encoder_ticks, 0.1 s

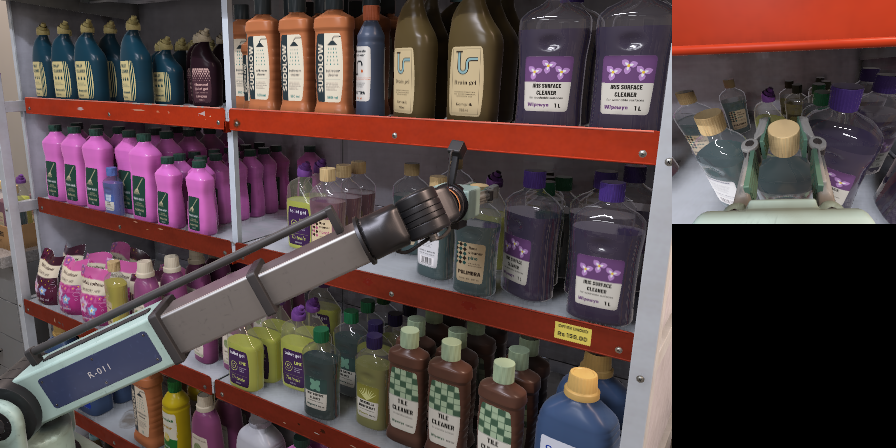R joints 57 116 156 156 74 -61 -60, 659 -579 1299, 100 0 0, 0 -100 0, 33. Torso joints 467. Base. Camera -413 -1030 1530, 78 57 -25, 59 -81 0
2693,3371,156,156,2888,1359,1370,33,467,0,0,2048

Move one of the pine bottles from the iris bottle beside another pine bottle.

2693,3387,161,161,2880,1355,1386,0,467,0,0,2048
